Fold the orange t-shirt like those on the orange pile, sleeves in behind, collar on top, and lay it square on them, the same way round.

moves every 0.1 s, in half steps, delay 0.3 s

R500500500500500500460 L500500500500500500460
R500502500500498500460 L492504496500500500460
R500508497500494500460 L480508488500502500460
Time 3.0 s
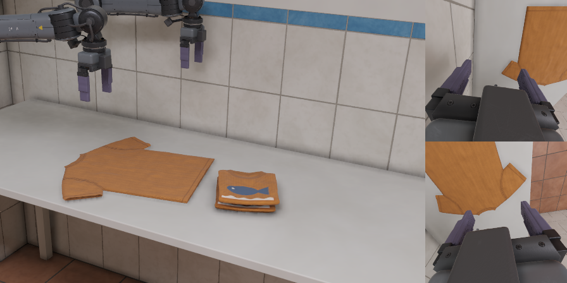C522 R421618625500600500457500410094e331573628 L488614713500600500457500410094e399566732

R499512496500492500500 L466516479500504500500
R499516493500490500460 L456520473500504500464
R499518493500488500500 L450522468500506500500
R501520494500486500500 L445524465500506500500
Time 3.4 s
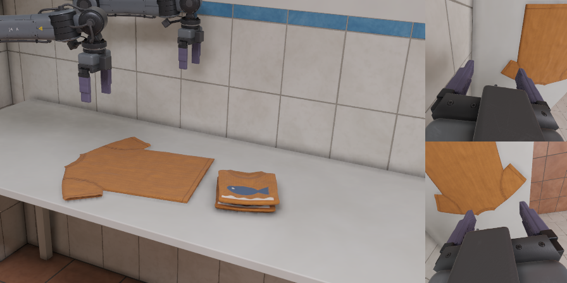C522 R421619624500600500460500408075e331573628 L483616711500600500456500410070e395568731

R499522493500484500500 L439528461500506500500
R499524493500484500500 L434530460500506500500
R500524490500484500500 L432530459500506500500
R501524492500484500500 L431530457498508501500
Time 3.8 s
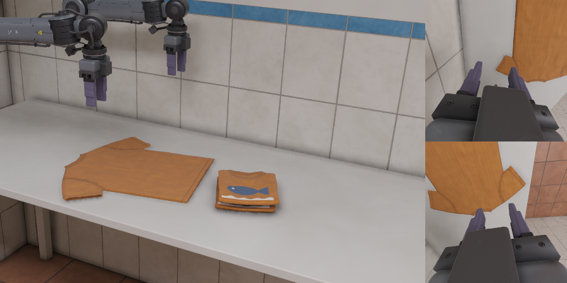C522 R421624623500600500471500404049e331573628 L471621703500600500452500412048e385572732

R501522492500484500500 L434528458498508501500
R499522493500484500500 L438528462500506500500
R499520493500486500500 L443526466500506500500
R499518493499488498500 L450522468500506500500
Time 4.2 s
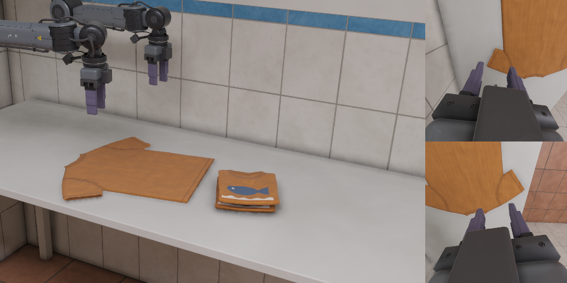C522 R421629621499600500483500401049e331573627 L456628693500600500447500415048e374575733

R501516494499490498500 L458518472
R500514497500492500500 L466516479500502500500
R500508497 L477510487
R502502499502498499500 L491504495498502501500
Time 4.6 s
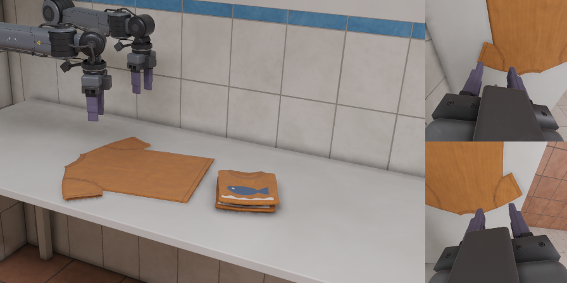C522 R421633620500600499492499400049e331573625 L445633686500600500444500417048e368576735

hold
hold
hold
B501499502
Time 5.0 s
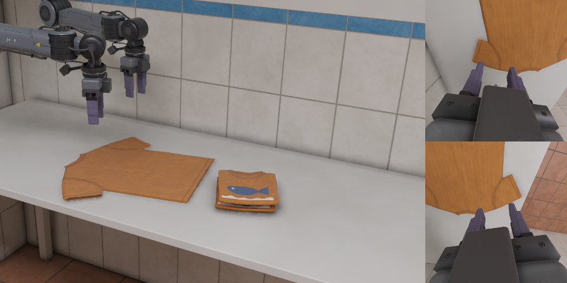C522 R421634619500600500495500400049e331573626 L442634684500600500443500418048e366576735

B503495507
B505490515
B508485523
R499500498 B511480530
B514475537
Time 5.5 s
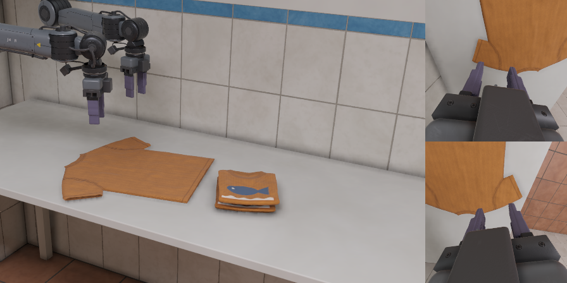C522 R422634619500600500496500400049e333573623 L442634685500600500444500417048e365576733

B516471544
L502500499 B518468550
B521464556
B523461561
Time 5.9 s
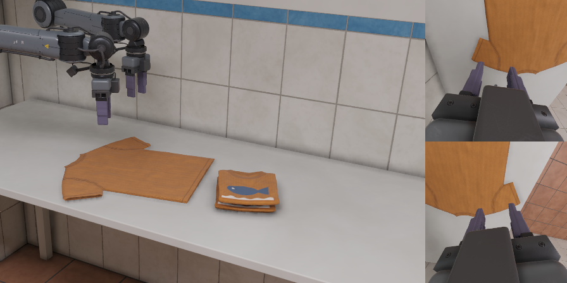C522 R429635619500600500506500400049e341573613 L442634686500600500453500412048e361576725

B525458565
B527455570
B528453574
B530451576
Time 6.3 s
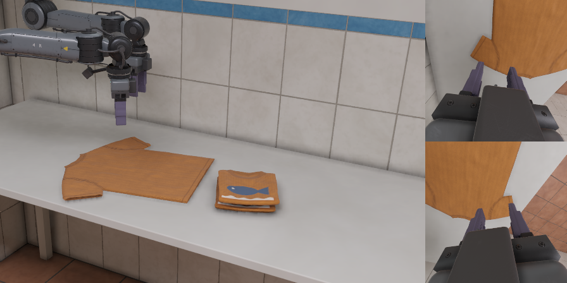C522 R442634619500600500524500403049e357573597 L443634688500600499469499405048e356576712

B531450578
B531449580
B532448582
B532448581
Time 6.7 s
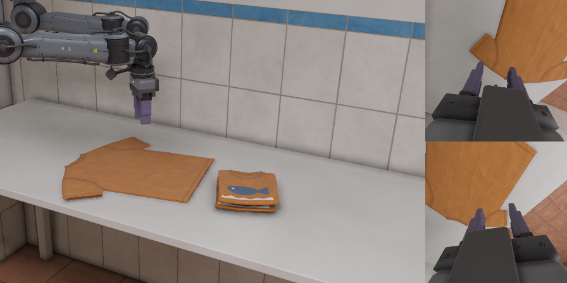C522 R458635624500600500546500411049e381573583 L444635691500600499492499400048e353576694

B532449581
R501500502500500500500 B531450579
R500500503 B530450578
B529452575
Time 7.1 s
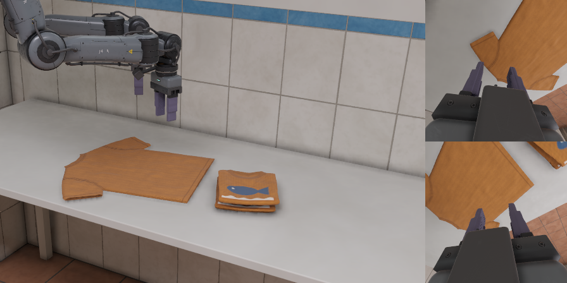C522 R475634633500600500567500425049e410573574 L444634694500600499517499401048e355576674

B527454572
B526457568
B524459563
B522462558
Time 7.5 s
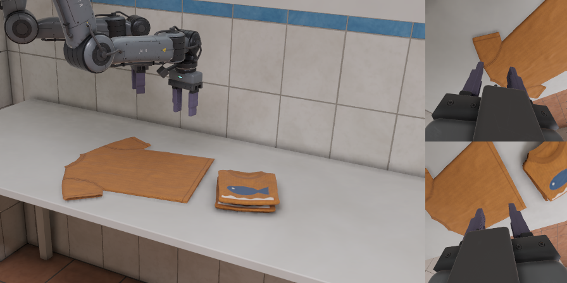C522 R487635645500600500582500443049e438573572 L443635697500600499540499408048e361576657

B520466553
B518470547
B515474540
B512478533
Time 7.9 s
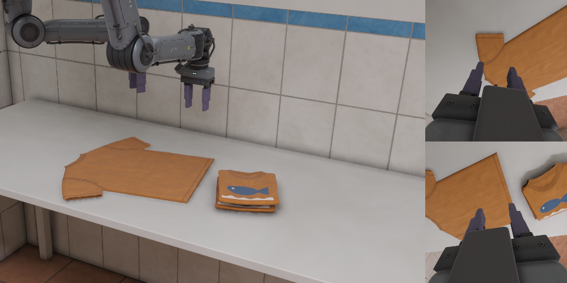C522 R495634657500600500592500460049e460573576 L441634699500600500557499418048e369576645

B509483527
B506487520
B504492512
R499500498
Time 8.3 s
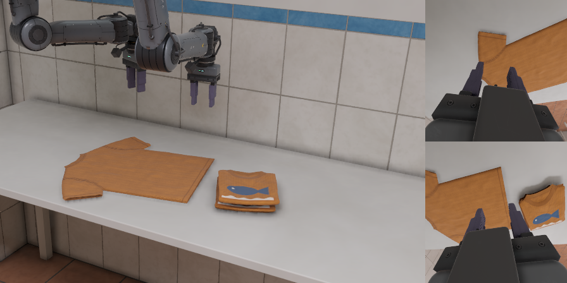C522 R499634665500600500596500471049e472573579 L440634701500600500566499425048e374576638

hold
hold
hold
hold
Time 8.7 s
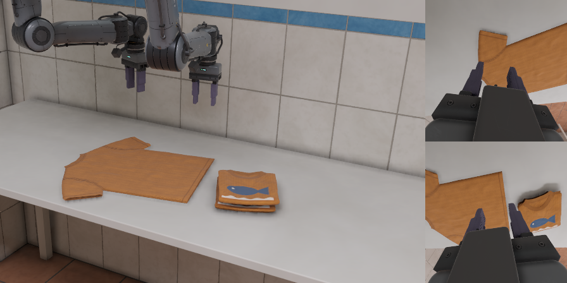C522 R499634667500600500597500474049e475573580 L440634701500600500568500427048e375576637

hold
hold
R500508500e500508500 L500508500e500508500
R500524500e500524500 L500524500e500524500
R500538500e500538500 L500538500e500538500
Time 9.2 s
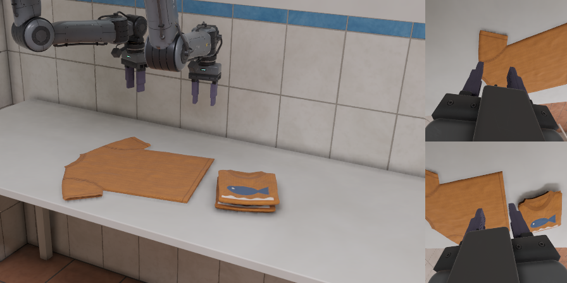C522 R499634667500600500597500474049e474573580 L440634701500600500568500427048e375576637

R500548500e500542500 L500548500e500542500
R500550500e503540500 L500550500e502542499
R500546500e503540500 L500546500e500540500
R500542500e500540500 L500542500e500540500
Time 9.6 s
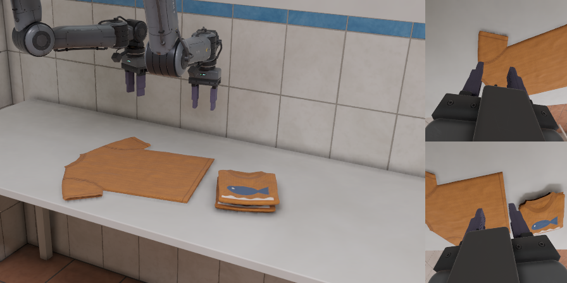C522 R499641667500600500597500474049e475580580 L440641701500600500568500427048e375583637

R498540501e499540498 L500540500e500540500
R500536500e499540498 L500536500e500540500
R500536500e500540500 L500538500e500540500
R500532500e500540500 L500534500e498540501
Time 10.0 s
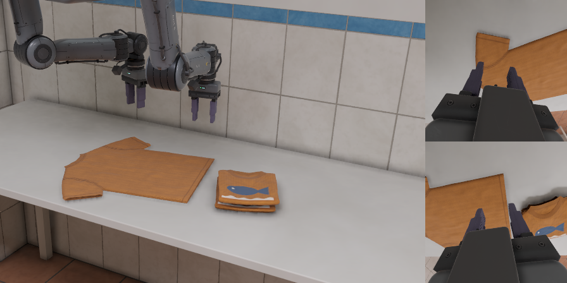C522 R499651667500600500597500474049e475589580 L440651701500600500568500427048e376592637

R500520500e497534500 L500520500e498534501
hold
hold
hold
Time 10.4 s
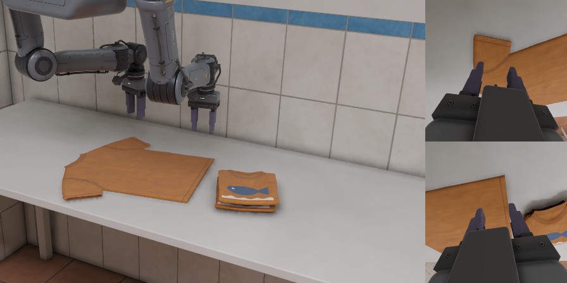C522 R499659667500600500597500474049e475597580 L440659701500600500568500427048e375601637

hold
hold
R501510504 L501510504
R502520509 L500518510
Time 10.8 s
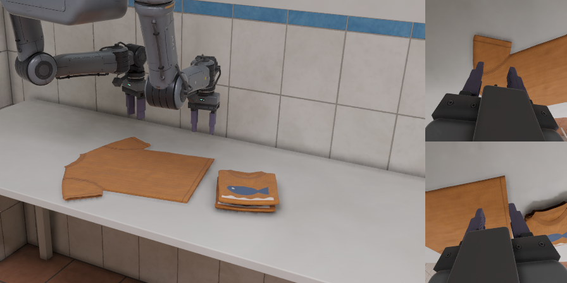C522 R499659667500600500597500474049e474597580 L440659701500600500568500427048e375601637

R503526513 L501524514
R502530516 L502530516
R504534518 L502536516
R502538516 L501538517
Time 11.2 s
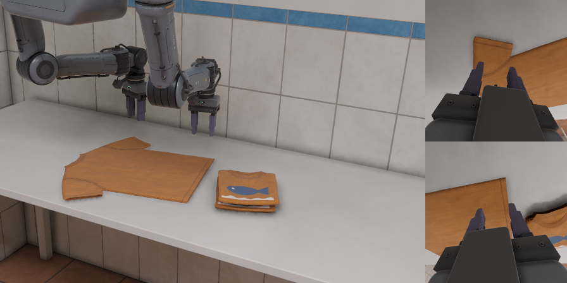C522 R499663669500600500597500474049e476597582 L440663703500600500568500427048e377600638

R501540514 L502540516
R503542513 L501542514
R503542510 L500542510
R501540507 L501538507
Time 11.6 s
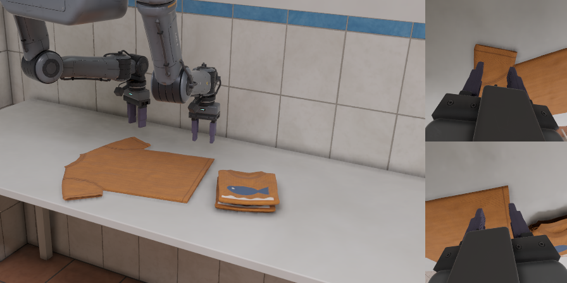C522 R500671672500600500597500474049e478595587 L440671706500600500568500427048e380600641

R499536506 L501536504
R501530504 L501532504
R500526503 L501526504
R501520502 L500520500
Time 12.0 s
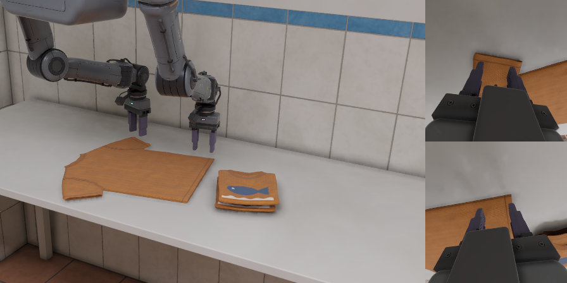C522 R500680674500600500597500474049e480592592 L440680708500600500568500427048e383599643

L499510498
hold
R500500500
hold
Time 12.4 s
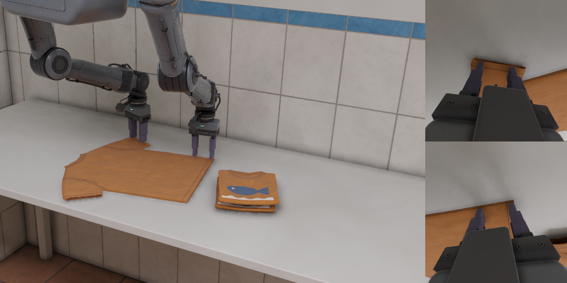C522 R500684674500600500597500474049e481591595 L440684708500600500568500427048e384599644

L500502500
R500502500 L500504500
R500506500 L500506500
R500508500 L500506500
R500506500 L500506500
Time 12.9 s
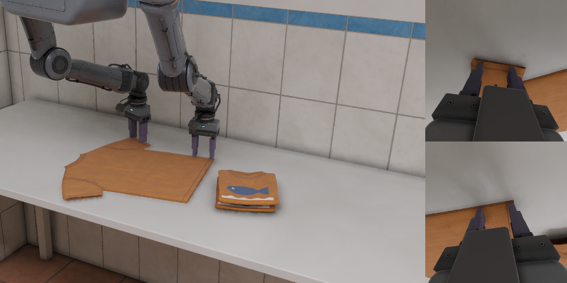C522 R500684674500600500597500474049e481591595 L440685709500600500568500427048e384599644

R500506500 L500506500
R500506500 L500506500
R500506500 L500506500
R500506500500500500497 L500508500
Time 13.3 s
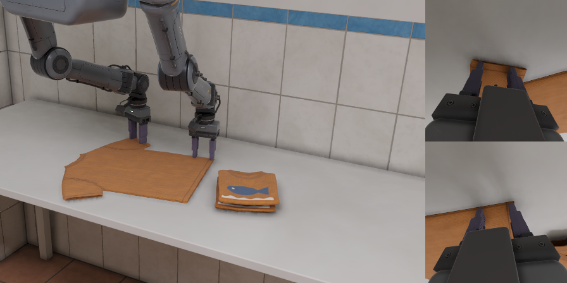C522 R500686674500600500597500474049e481590596 L440686709500600500568500427048e385599645

R499506498500500500496 L500508500
R499506498500500500509
hold
L498506497
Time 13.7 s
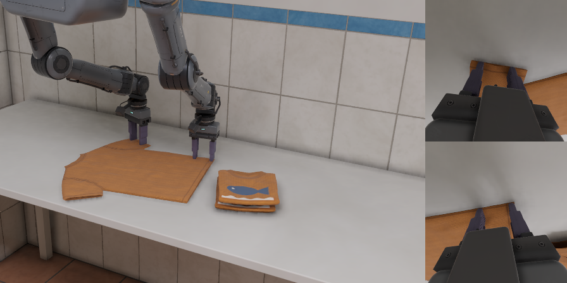C522 R500687674500600500597500474049e481590597 L441687709500600500568500427048e385598645

hold
hold
hold
hold
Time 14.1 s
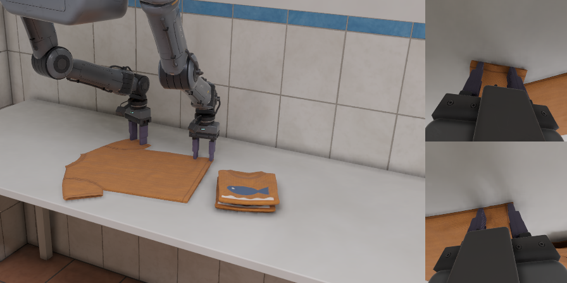C522 R500687674500600500597500474048e481590597 L441687709500600500568500427048e385598645

R496504498500500500490 L498506497500500500490
R492504499500500500490 L498506497500500500490
R488506501500500500490 L498506497498500501490
R487506500
R489504499500500500490
R487506500501500502490 L498506497500500500490
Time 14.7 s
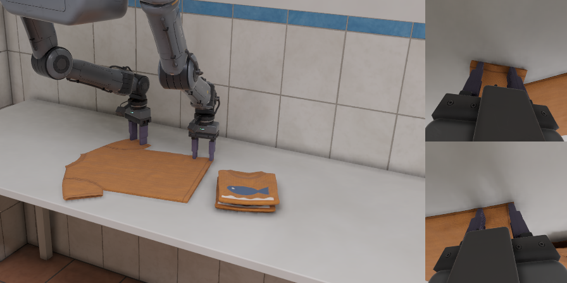C522 R500687675500600500597499474044e481589597 L441687709500600500568500427048e385598645

R486506501501500502490 L496506495500500500490
R486506498 L496508495500500500490
R489508496498500501490 L496508495500500500490
R492508496498500501490 L496506495498500501490
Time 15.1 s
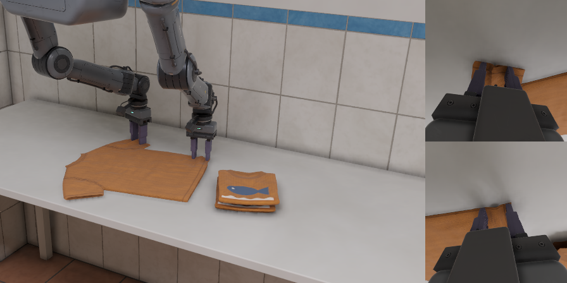C522 R498687676500600500597500474030e480590597 L441687709500600500568500427039e385598645

R496508495500500500491 L496506495498500501490
R496508495500500500491 L496508495498500501490
R498506494500500500495 L495508496500500500490
R498506494500500500495 L495508496500500500490
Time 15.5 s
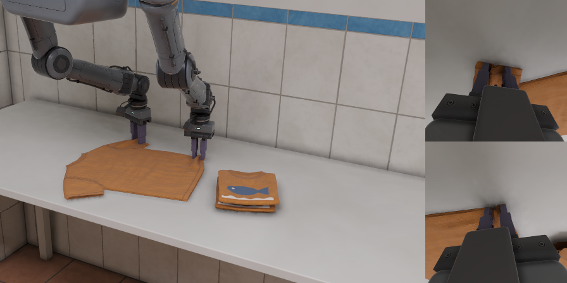C522 R496687676500600500597500474012e479589598 L441687709500600500569500427022e385598645

R498508494 L495506494498502501495
hold
L496508495
R498508494498500501490
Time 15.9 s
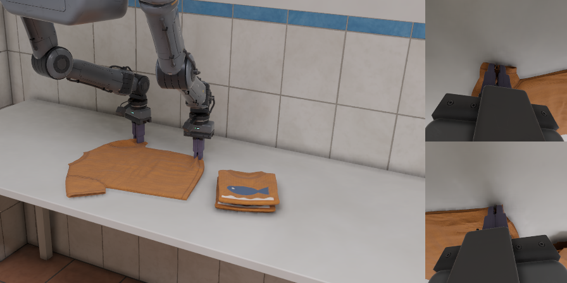C522 R496687676501600500597499474004e479590597 L441687709501600501568500427009e385598645

hold
hold
hold
hold
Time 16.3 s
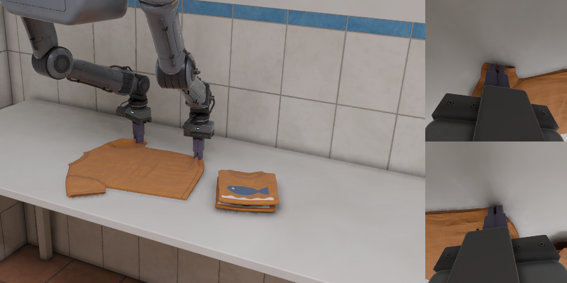C522 R496687676500600500597500474004e479589598 L441687709500600500568500427004e385598645

R498504494503500500500 L495498494500496500500
R498498494 L495488494503494500500
R499494493504500499500 L497478492504494499500
R500490497506500498500 L498472494506494498500
R499488496506500498500 L496470488506492498500
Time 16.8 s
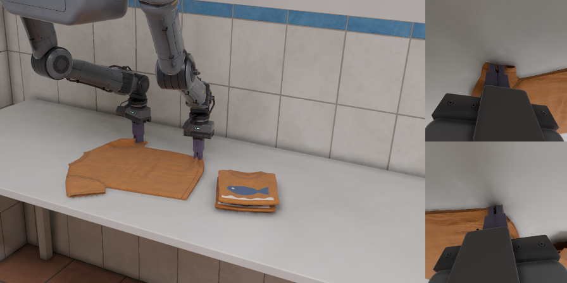C522 R496687675500600501597500475004e479590596 L440686708500600501570500428004e384599644

R499488493506502498500 L495470484506490498500
R499488488507502499500 L494470479508488497500
R497486490509500498500 L493470475509486498500
R496486488510500497500 L491470469509484498500
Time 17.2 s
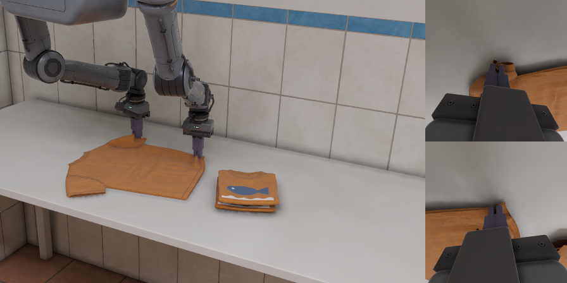C522 R496684674502600505597500474004e478594590 L440679706502600506574502433004e379600639

R496486485510500497500 L490470465510484497500
R495486484510500497500 L490472457512482496500
R495486481512500496500 L486474453512480496500
R493488478515500496500 L485476448514480495500
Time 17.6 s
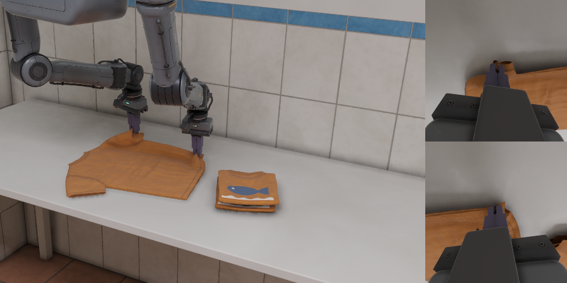C522 R495681672503599513597500474004e476597580 L438672699503599513581505442004e370601634

R493490478515500496500 L485478445514480495500
R493490478515500496500 L485484441514478495500
R494492476515500496500 L485490441515476496500
R493496475515500496500 L485494438515476496500
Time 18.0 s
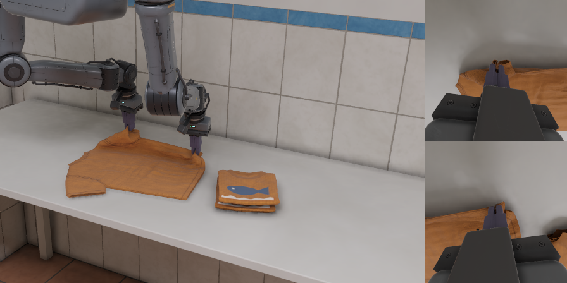C522 R493678667506597523597500474004e474600569 L435666688504597524590507456004e356600634

R494498476515500496500 L483498439514478495500
R494498476515500496500 L483506439512478496500
R494500476515500496500 L489510440512478496500e550492570
R496502482510500497500 L496510450509482495500e562480599
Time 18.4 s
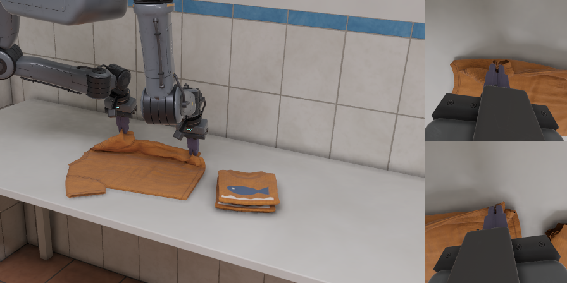C522 R492676662509594534596500474004e474601557 L431664674503593536596507473004e350597647

R497504490509500498500 L491510469509486498500e564470602
R497504492509500498500 L486510478507488499500e563470578
R497504487508500497500 L488516469507486499500e565478548
R496508482510500497500 L489522460509484498500e571486526
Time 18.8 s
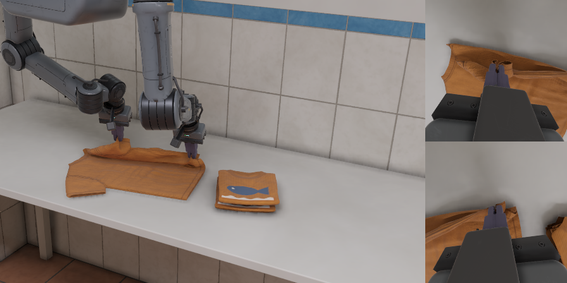C522 R491677658511590542596500474004e473601549 L429667664501590544599505487004e362593666

R498508484510500497500 L493522468510484497500e559496505
R496510488509500498500 L492526471508486497500e537502486
R495510491509500498500 L493526475508488497500e518510478
R498512491508500497500 L494526479506488498500e507512477
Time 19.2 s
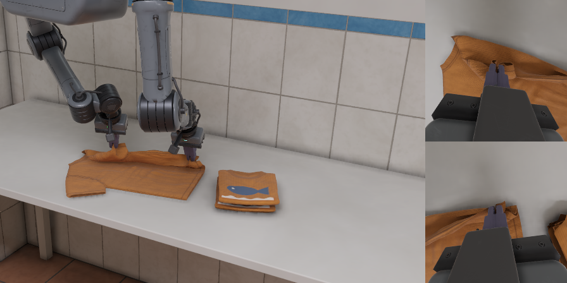C522 R490678654513586548597500474004e473600543 L427671657497586551600504499004e376590673

R499512493506500498500 L496526485506490498500e498514474
R499510496504500499500 L497528490506492498500e492514476
R499510498504500499500 L499524493503494498500
R500510500504500499500 L499522496502494499500
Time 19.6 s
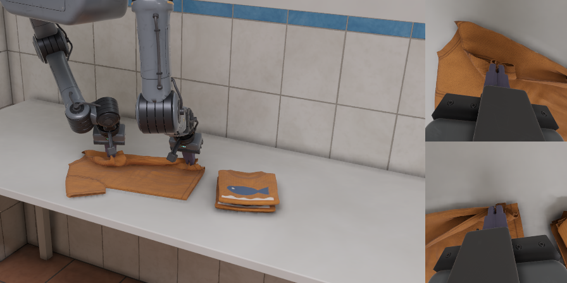C522 R490680653514583553597500474004e472599540 L425677652494583555600502508004e378592668

R500506500 L499516498502496499500
hold
hold
hold
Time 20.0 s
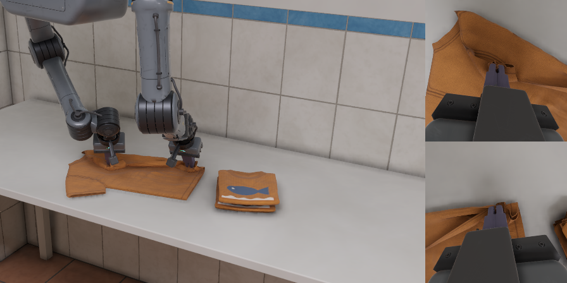C522 R490682652515582556597500474004e472599540 L425682651493582556599500512004e376595663

hold
hold
R501500502502500499500 L501500504503500500500
R501498504506500498500 L503498508506502501500e508494514
R502496506509500498500 L504498512506504501500e509492518
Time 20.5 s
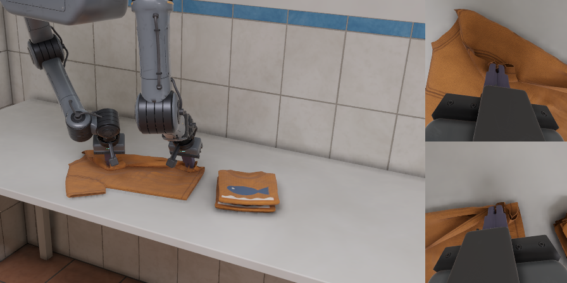C522 R490682652515582556597500474004e472599540 L425682651493582557599500512004e376595663

R505494509510500497500 L504498515506504501500e509494515
R505492509512500496500 L504498515507504499500e514494512
R503492510512500496500 L505496516508506501500
R503494510513500497500 L505496519508508501500
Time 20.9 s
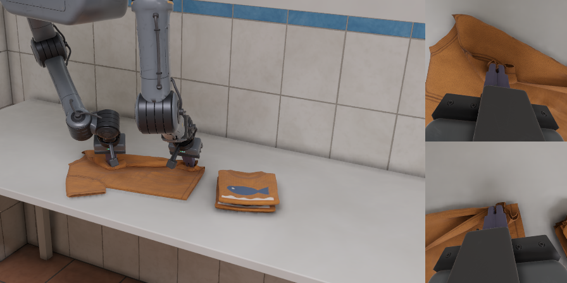C522 R490681654516578560597500474004e472599539 L426681654494580560600500510004e378593666

R504492512515500496500 L505496519510506500500
R503492510514500495500 L505496516510506500500
R503492510512500496500 L507496515508506501500
R503492510513500497500 L504496518508506501500
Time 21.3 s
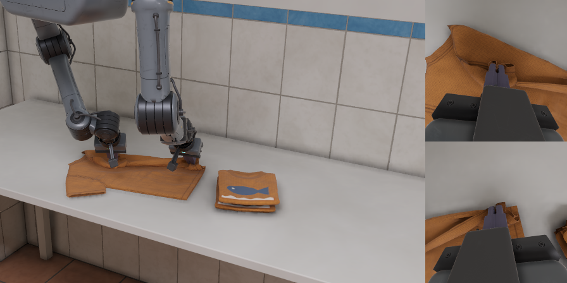C522 R491680656518571568597500474004e472599539 L427680658497575566600500505004e382592668

R503494510510500497500 L504496515507504499500
R502496506508500497500 L504498512506504501500
R502496506506500498500 L503498510
R501498502504500499500 L501500504503502500500
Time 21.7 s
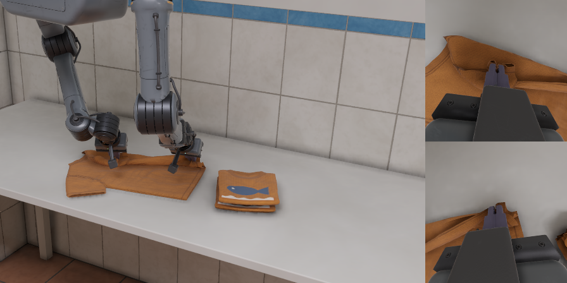C522 R492678658520564574597500474004e472599539 L428680661500571571600500500004e386590669

hold
hold
R500500500
hold
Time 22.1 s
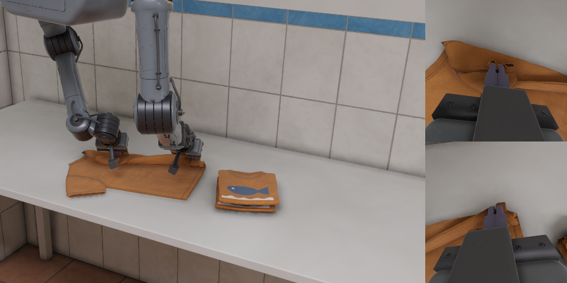C522 R492678659521561576597500474004e472599539 L428680662501569572600500498004e387590670

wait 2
Le501504489
L500498503
R501500502498500501500 L501490504497504500500
R501498504496500501500 L503480510496508501500
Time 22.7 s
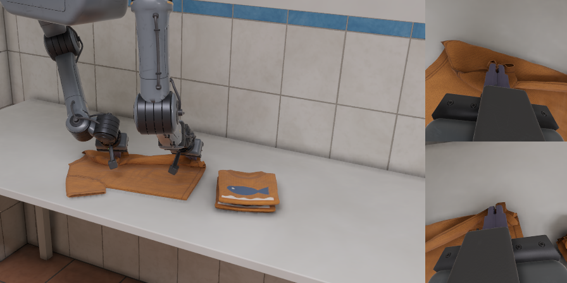C522 R492678659521562576597500474004e472599539 L428679663501569572600500499004e387590669

R501496507494500502500 L504474515494508499500
R501498504494500502500 L504474515494508499500
R501498504494500502500 L504476515494510502500
R501498504494500502500 L505474516493510501500
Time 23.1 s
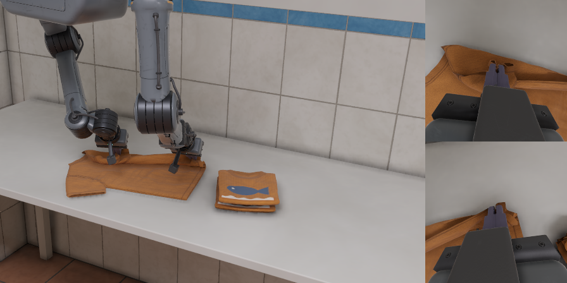C522 R492677660520564574597500474004e472599540 L429676664504571570600500494004e387587674

R501498504492500503500 L506474521493510501500
R502498506492500503500 L504476522493510501500
R501498507491500502500 L507478522493512501500
R501500507491500502500 L507480525493512501500
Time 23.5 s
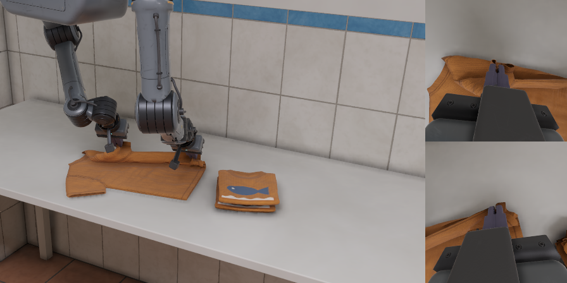C522 R492677661519568571597500474004e472599541 L430670668509575565599501486004e383583682

R502500509493500501500 L508482529493512501500
R505502509494500502500 L509486534491512502500
R504502512492500503500 L510490538491512502500
R503502513491500502500 L511494540493512501500
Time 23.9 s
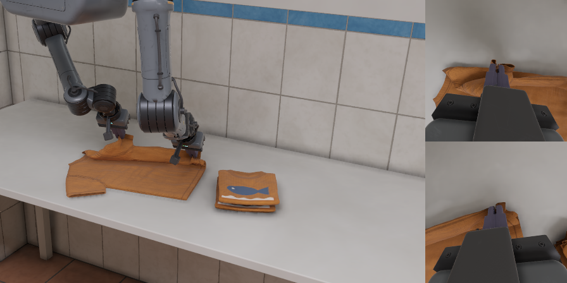C522 R493677662518572567597500474004e473600544 L431665674513579560598500478004e370581686

R504502515491500502500 L512498541493512501500
R504504515491500502500 L509502541492512503500
R505502514491500502500 L508504539492512503500
R504502512492500503500 L508504537491512502500
